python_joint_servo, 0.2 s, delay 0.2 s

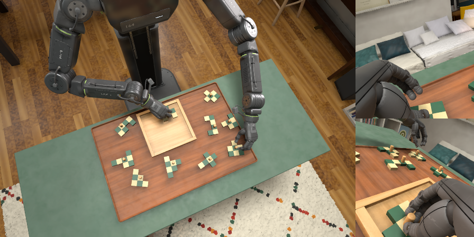R joints 17 40 -61 117 15 -43 51, 383 -22 39, -2 36 -93, 89 43 14, 7, tips 12 30 104, 20 50 105, 5 49 105, -8 34 54, -18 33 48. L joints 41 36 -51 65 72 -22 13, 657 207 66, 20 -48 -85, -97 0 -23, 22, tips 13 -22 104, 20 -56 105, 5 -57 105, -8 -34 55, -18 -33 50. Torso joints 792. Base. Camera 742 -147 1008, -30 15 -94, 39 92 3
right.servo_j([0.298, 0.699, -1.065, 2.044, 0.267, -0.750, 0.883])
right.gripper.move(0.007)
right.move_thumb(0.012, 0.030, 0.104)
right.move_index(0.020, 0.050, 0.105)
right.move_middle(0.005, 0.049, 0.105)
right.move_ring(-0.008, 0.034, 0.054)
right.move_little(-0.018, 0.033, 0.048)
left.servo_j([0.710, 0.634, -0.898, 1.137, 1.261, -0.384, 0.218])
left.gripper.move(0.022)
left.move_thumb(0.013, -0.022, 0.104)
left.move_index(0.020, -0.056, 0.105)
left.move_middle(0.005, -0.057, 0.105)
left.move_ring(-0.008, -0.034, 0.055)
left.move_little(-0.018, -0.033, 0.050)
torso.move(0.792)
base.move(0.000, 0.000, 0.000)

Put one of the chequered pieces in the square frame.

right.servo_j([0.300, 0.701, -1.064, 2.053, 0.269, -0.758, 0.884])
right.gripper.move(0.009)
right.move_thumb(0.012, 0.029, 0.104)
right.move_index(0.020, 0.052, 0.105)
right.move_middle(0.005, 0.051, 0.105)
right.move_ring(-0.008, 0.034, 0.053)
left.servo_j([0.701, 0.565, -0.890, 1.004, 1.418, -0.344, 0.002])
left.gripper.move(0.011)
left.move_thumb(0.013, -0.027, 0.104)
left.move_index(0.020, -0.050, 0.105)
left.move_middle(0.005, -0.050, 0.105)
left.move_ring(-0.008, -0.033, 0.056)
